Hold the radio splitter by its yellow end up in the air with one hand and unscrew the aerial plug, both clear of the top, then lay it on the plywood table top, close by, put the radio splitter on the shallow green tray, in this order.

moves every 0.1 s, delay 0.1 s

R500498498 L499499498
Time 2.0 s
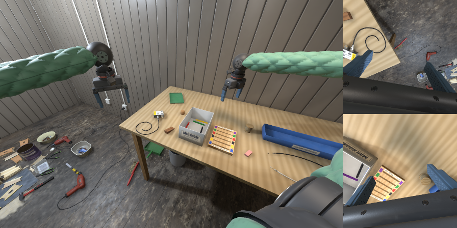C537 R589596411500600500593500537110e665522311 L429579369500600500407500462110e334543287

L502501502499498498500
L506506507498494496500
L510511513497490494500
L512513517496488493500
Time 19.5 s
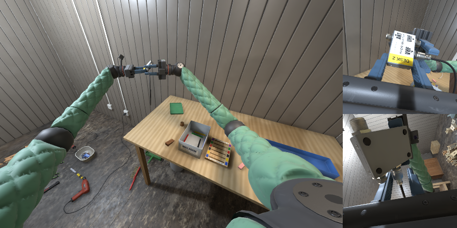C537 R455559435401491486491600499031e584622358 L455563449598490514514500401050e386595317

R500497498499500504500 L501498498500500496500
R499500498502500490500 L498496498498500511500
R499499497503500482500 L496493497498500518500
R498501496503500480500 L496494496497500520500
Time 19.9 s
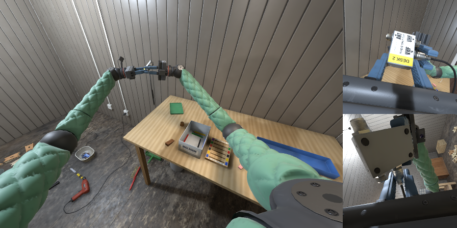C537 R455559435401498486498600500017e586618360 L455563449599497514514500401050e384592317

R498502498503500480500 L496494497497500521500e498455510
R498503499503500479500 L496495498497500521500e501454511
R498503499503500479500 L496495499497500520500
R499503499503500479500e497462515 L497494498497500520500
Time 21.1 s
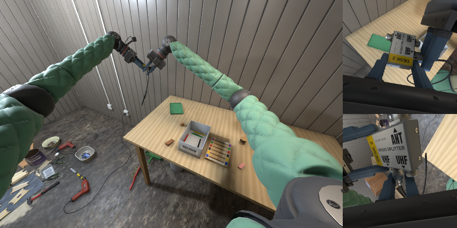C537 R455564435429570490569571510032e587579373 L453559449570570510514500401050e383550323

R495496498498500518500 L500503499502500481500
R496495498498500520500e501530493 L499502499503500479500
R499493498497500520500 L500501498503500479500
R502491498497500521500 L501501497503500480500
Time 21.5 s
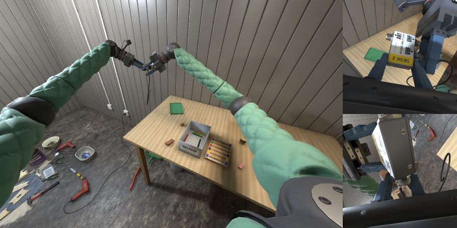C537 R454563435413548488547588507032e591590369 L454561449588547513514499401050e379564320

R503492498497500521500 L502501497503500480500
R504492499497500520500 L502501498503500480500
R505493499497500520500 L502501498503500480500
R505494499497500520500 L502500498503500480500
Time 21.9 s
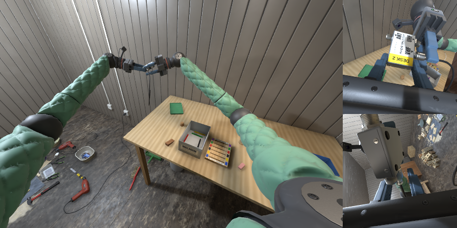C537 R456560435403520486520598503032e592605364 L454562449597519514514500401050e380580319

R504496499497500520500 L502500498503500479500
R505495499498500520500 L502500498503500480500
R505497499498500521500 L502501498503500480500
R504497499497500519500e472537486 L502499498503500481500e528520506
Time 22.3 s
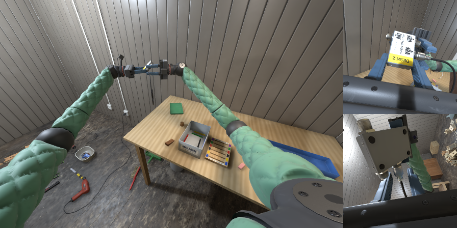C537 R458559435401491486491600499032e586622358 L455563449598490514514500401050e386596317

R501498498498500512500e479523492 L502499498502500488500
hold
L499496498500500499500
L499496498
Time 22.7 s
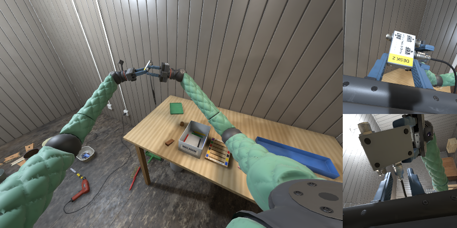C537 R459559435403480487480598497032e583627355 L456563449597479514514500401050e389600317

hold
hold
hold
R494497498
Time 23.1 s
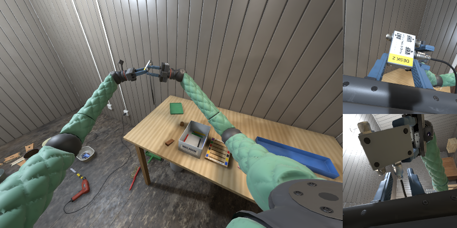C537 R459559436403480486480598497032e583627355 L456563450597479514514500401050e389600317

R489496497500500499468 L499497497500500501500
R490497497501500492500 L498496497499500508500
R494499497503500485500 L497495497498500515500
R499500497503500481500 L497495497497500519500
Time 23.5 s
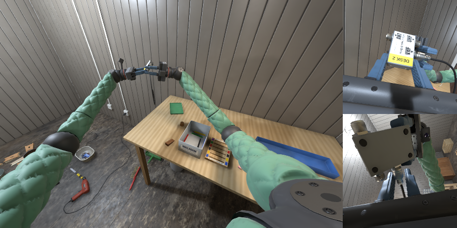C537 R455559435401491486491600499017e585621358 L456563449599491514514500401050e386595317

R499502497503500480500 L497495497497500520500
R498501498503500480500 L497495498497500520500
R497502498503500480500e503461516 L497495498497500519500
R497503498503500480500 L497495498497500519500
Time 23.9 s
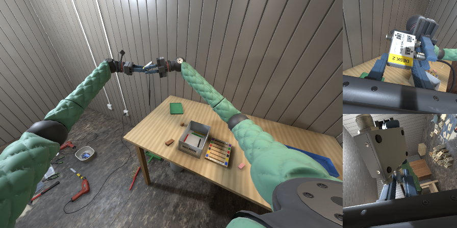C537 R455560435403520486520598502017e591604365 L454562449597520513514500401050e380580319

R498503498503500480500 L499494498497499520500
R498503498503500480500 L499494497497499519500e511458511
R498503497503500480500 L500493497497499519500e516461511
R498503497503499479500 L500492497497499519500e521462513
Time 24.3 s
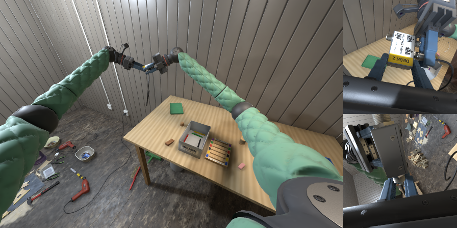C537 R455562435413548488547588506017e592589369 L453561449586549512513500401050e379564320

R498504498503499479500 L501492498497499519500
R498504498503499480500 L500492498497499518500
R498503498503500483515 L501492498498499515500
R497501498501500497500 L501495498499499502500
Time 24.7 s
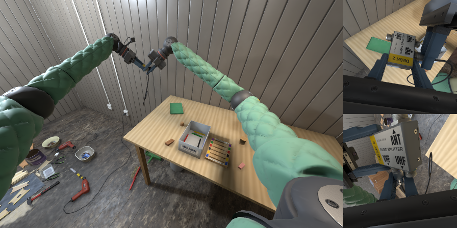C537 R456563435430571491570570510017e588577373 L453560449569571510513500401050e384549323

R495499497498499511500 L502497498501499487500
R494499498497499519500 L502502498502499479500
R496495499497500520500 L499503499503500479500
R499494498497500520500e501531492 L500502498503500480500
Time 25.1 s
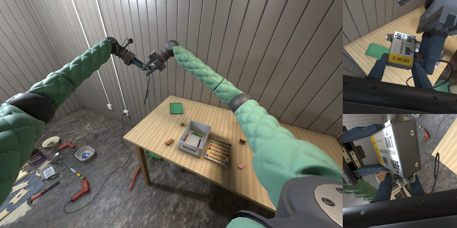C537 R454563435417554488553584507032e590587371 L453560449584553512514500401050e380561321

R501493498498500520500 L502500497503500480500
R504492498498500520500 L502500497503500480500e512530503
R504493498497500520500 L501500498503500480500
R504494499497500521500 L501500498503500480500
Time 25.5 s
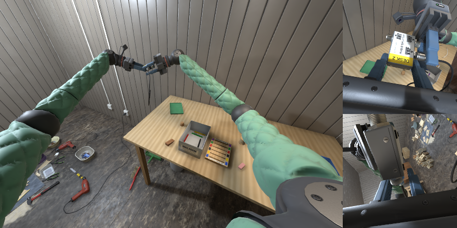C537 R455560435405527487527596504032e593600366 L454561449595527514514500401050e379576319

R504495499497500521500 L501501498503500480500
R504496500497500520500 L502501499503500479500
R504496499497500520500 L503500499503500480500
R504497499497500520500 L503500498503500480500
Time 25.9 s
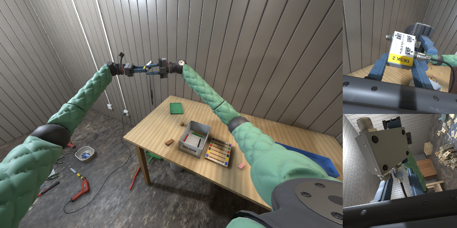C537 R458559435401498486498600500032e589616360 L455563450599497514514500401050e384591318

R503497498498500518468 L502499498502500482500
R501498498500500504500 L500498497500500496500
R500498498502500489500e507476511 L497496497499500511500
R500497497503500482500 L496493496498500518500
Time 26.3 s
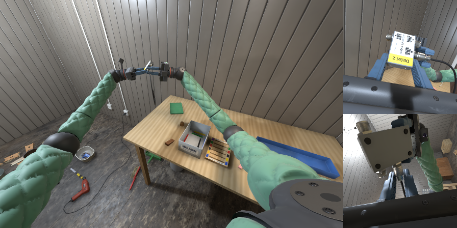C538 R458559435401491486491600499017e588620357 L456563449598491515515500401050e386595317

R500498497503500480500 L496495496497501520500
R500499498503500480500 L496495497497501520500e500455512
R501498500503500480500 L496495498497500521500
R501499500503500480500 L496496498497500521500
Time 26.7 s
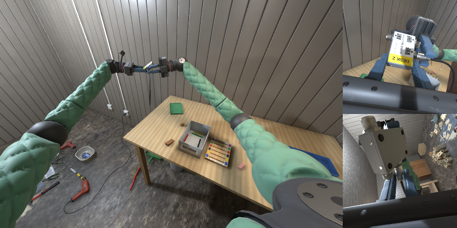C537 R458560435403520486520598503017e593604364 L455562449597520514514499401050e380580319

R501498499503501479500 L496494498497500521500
R501498498503501480500 L496494497498500520500
R500497498504500480500 L496493497498500520500
R500497499504500480500e486464514 L496494497498500520500
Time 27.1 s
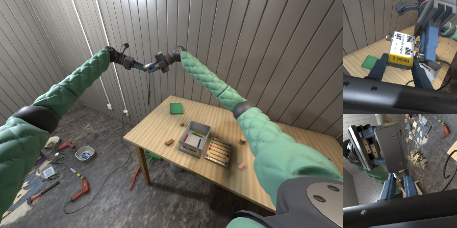C537 R458560435413548488548588507017e594589369 L454561449587548513515499401050e379564320

R501497499503500480500 L497494497497501520500
R501498499503500480500 L498495498497501520500
R501498499503500483515 L499495498498500517500
R500497498501499497500 L499497497500500503500
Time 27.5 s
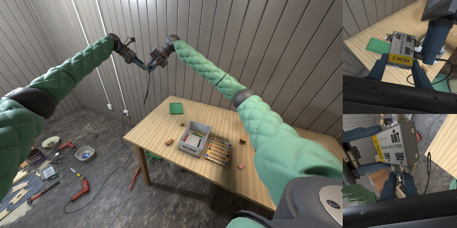C537 R459560436430571491570570510017e590575373 L453559449570571510515499401050e384550323

R499497498498499512500 L499501497502500489500e506516503
R498498499497500519500 L500503498503500481500
R498499499497500520500 L500501499503500480500
R498498498498500520500 L501501499503500479500
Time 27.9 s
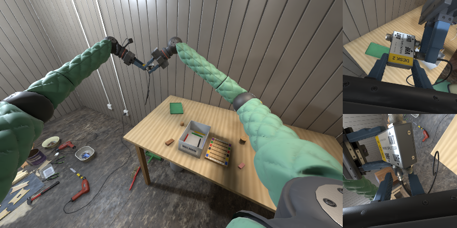C537 R459559436417554488553584507032e593584370 L453560449583554512514500401050e380559321

R499498497498500520500 L502500498503500479500
R500497497497500520500e496536490 L502500497503500480500
R499497497497500521500 L502500497503500480500
R499497498497500521500 L502501498503500479500
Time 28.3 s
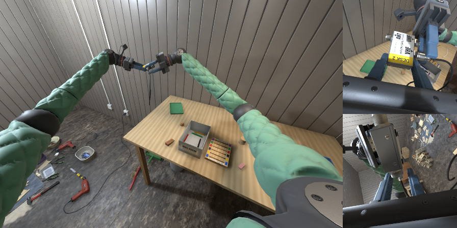C537 R459559435405527487527596504032e595599365 L454561449595527514514500401050e379576319

R498499498497500520500 L501501499503500480500
R498499499497500520500 L502501499503500480500
R499498498497500520500 L502500498503500480500
R500497498497500520500 L502500498503500480500e527525504
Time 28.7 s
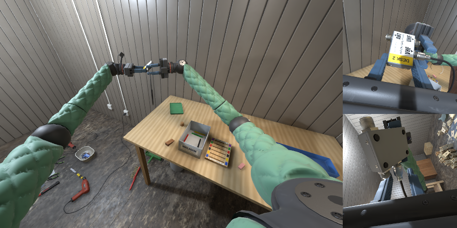C537 R458559435401498486498600500032e590616359 L455563449599498514514500401050e384592318

R500497498497500519500 L502499498503500481500
R499498498498500513500 L502498498502500488500
hold
L499496497500500499500
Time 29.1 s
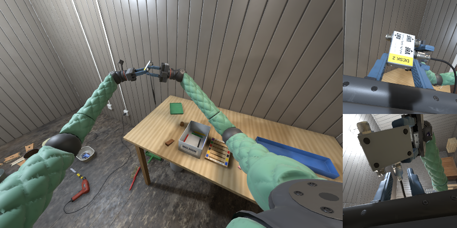C537 R458559435403479486480598497032e583627355 L456564450597480514514500401050e389600317

hold
L499497498
hold
hold
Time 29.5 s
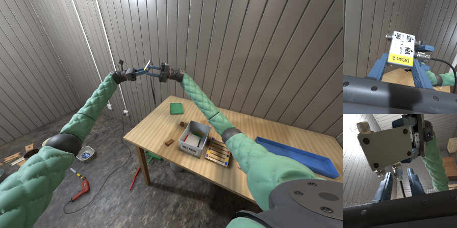C537 R458559436403479486480598497032e583627355 L456563450597480514514500401050e389600317

R499498499
hold
hold
L500497497500500499500
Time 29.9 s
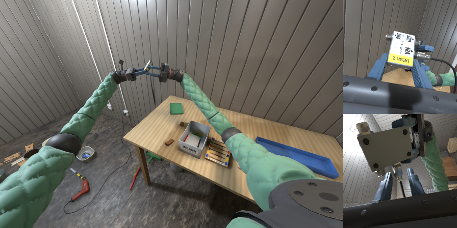C537 R458559436403479486480598497032e583627355 L456563450597480514514500401050e389600317

hold
R499499498501500495468e501489507 L499497498500500504500
R499499498502500488500 L497496498498500512500
R500497498503500482500 L496495497497500518500
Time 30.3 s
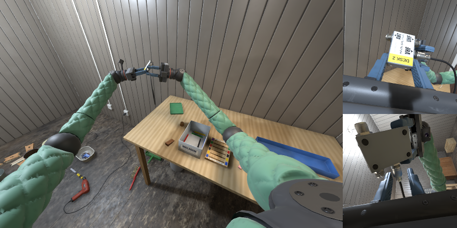C537 R458559436402487486487599498017e587622357 L456563449598488514514500401050e387596317

R499499497503500480500 L496494497497500519500
R500499497503500480500 L496494497497500519500
R500500498503500480500 L496495497498500519500
R500500499503500480500 L496495498498500520500e504457510
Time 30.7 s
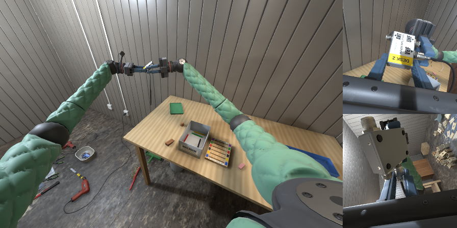C537 R458559435402517486516599502017e593605364 L455562449598517514514500401050e380582319

R501499499503500480500 L497495498497500520500
R501498498503500480500 L497494498497500520500
R500498498503500479500 L497494497497500520500
R500498498503500480500e488464514 L497494497498500520500
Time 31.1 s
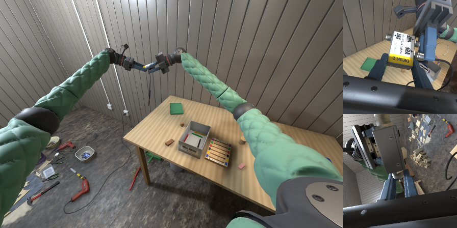C537 R458560435412545487545589506017e594590368 L454561449588545512514499401050e379566320

R500498498503500480500 L497494497498500519500
R501498498503500480500 L498494498498500519500
R501497498503500481500 L498494498498500519500
R500497498502500489515
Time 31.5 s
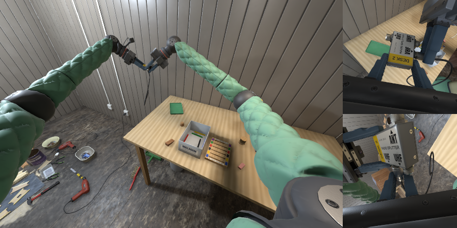C537 R459560435429570490569572509017e591575373 L454559449572569510514500401050e384551323

R499497498500499505500 L499499498501500495500e512505505
R499498499498499516500 L499503498502500484500
R499498499497500520500 L500503499503500481500
R498498498497500520500 L501502499503500479500
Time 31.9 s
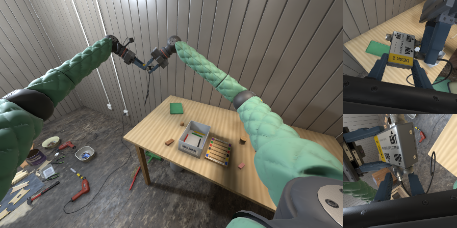C537 R459560436419557488557582508032e593582371 L453560449581557512514500401050e380557321

R498498497497500520500 L502501498503500479500
R499497497497500520500 L502500497503500480500
R500497498497500521500e494537490 L501500497503500480500
R499498498497500521500 L501501498503500480500
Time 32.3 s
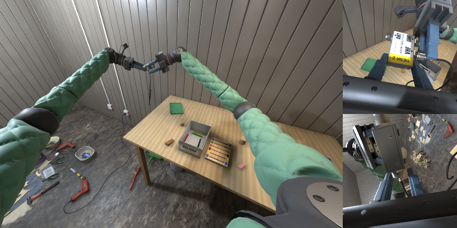C537 R459559435406531486530595504032e595597366 L454561449594530513514500401050e379574319

R499498498498500520500 L501501498503500480500
R498499498497500520500 L502501498503500479500
R498498498497500520500 L502500499503500480500
R499498498497500521500 L503500499503500480500e526525505
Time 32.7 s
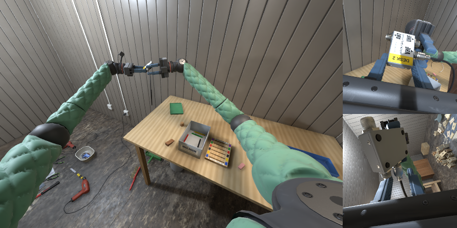C537 R458559435401502486502600500032e592613360 L455563449599501514514500401050e383590318

R500497498497500521500 L503499498503500480500
R499498498499500511468
R498498498501500496500 L499497497499500504500
R499497497502500485500e511467514 L496494497498500515500
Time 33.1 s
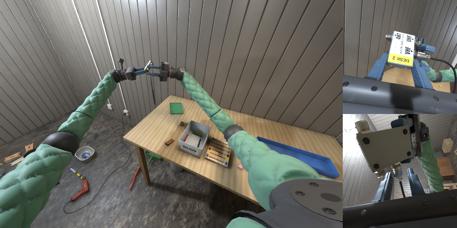C538 R458559435402488486488599498017e587621357 L456563449598487514514500401050e386596317

R500498497503500481500 L495493496497500520500
R501499497503500480500 L496494496497500520500
R500501499503501480500 L496496498497500520500
R500500500503501479500 L496496499497500520500
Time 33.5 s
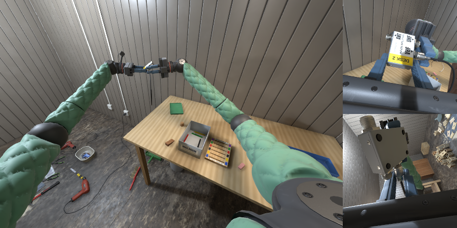C537 R458560435402516486516599502017e594605364 L455562449598516514514500401050e380582319

R501499500503500479500 L496495499497500520500
R501499498503500480500 L496494497497500520500
R501497498503500480500 L496493497498500520500
R501497498503500480500 L497493497498500520500e518458512
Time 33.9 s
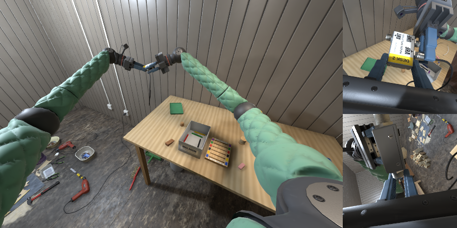C537 R458560435411545487544589506017e595589368 L454561449589545513514500401050e379566320

R501498498503500480500 L497495497497500520500
R501498499503500480500e483467512 L497495497498500520500
R501498499503500480500 L498495498498500520500
R500497499502500489515
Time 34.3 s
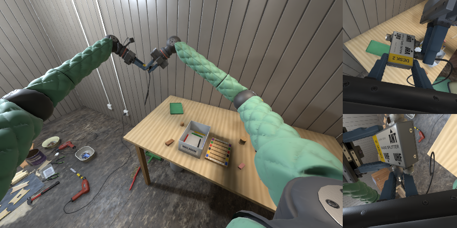C537 R459561435429569490569572509017e591575373 L453559449572569510515500401050e383550322

R499496498500500505500 L499499498501501495500
R498498498498499516500 L499503498502501484500
R498499499497499520500 L500502498503500480500
R498499499497500521500 L501501498503500479500
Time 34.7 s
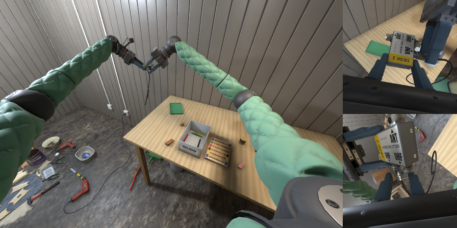C537 R458560436419557488557582508032e593582371 L453560449581557512514500401050e380558321

R499498498497500520500 L501501498503500479500
R499497497497500520500 L503500497503500480500e511532502
R499497497497500521500 L502500497503500480500
R499498497497500521500 L501500498503500480500
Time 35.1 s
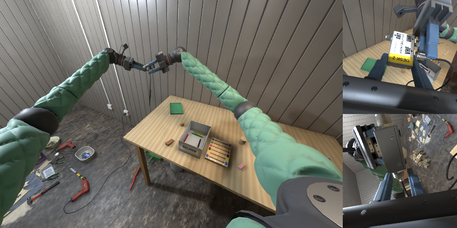C537 R458560435406530486530595504032e595597366 L454561449594530513514500401050e379574319

R499498498497500520500e487539490 L501502499503500480500
R498498499497500521500 L502501499503500479500
R498498498497500521500 L502501498503500479500
R499498498497500520500 L502500498503500480500
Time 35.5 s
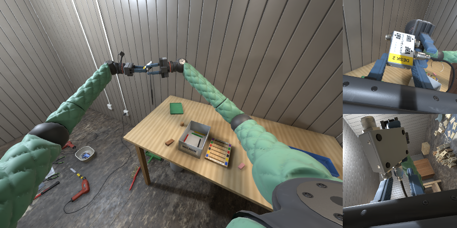C537 R458559436401501486501600500032e592613361 L455562449599501514514500401050e383589318

R499497498497500520500 L502499498502500480500
R499498498499500512468
R499499498501500496500 L499497498500500504500
R500497497503500485500e512466514 L497495497498500516500e495465509
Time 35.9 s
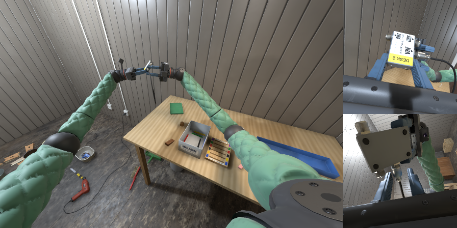C538 R458559435401491486491600499020e588621357 L456563449599490514514500401050e387597317

R500497497503501480500 L496494496497500520500e493457509
R500499497503501479500 L496494497497500520500
R500500499503500480500 L496495498497500520500
R500500500503500480500 L496495499497500520500
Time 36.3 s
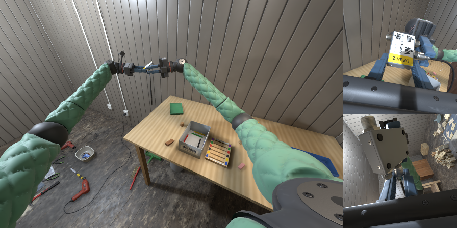C537 R458560435402516486516599503017e595604364 L455562449598517514514500401050e380581319

R500500499503500479500 L496495499497500520500
R501499498503500480500 L497494497498500519500
R501498498503500480500 L497494497498499519500
R500497498503500480500 L497493497497500520500
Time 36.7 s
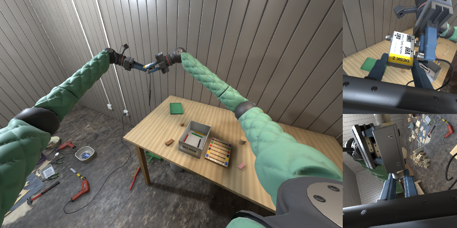C537 R458560435412545487544589506017e595588368 L454561449589545513514500401050e379566320

R500497498503500480500 L497494497497500520500e522459513
R501498498503500480500 L498495498498500520500
R500498499503500481500 L498494498498500520500
R500497499502500485500 L498495498499500515500
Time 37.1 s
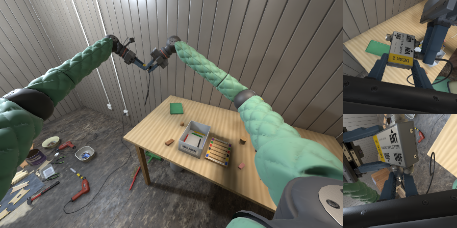C537 R459560435429569490569572509017e591574373 L453559449571570510514499401050e384549323

R500497498 L499497497500500507500
hold
R500498499500500500500
hold
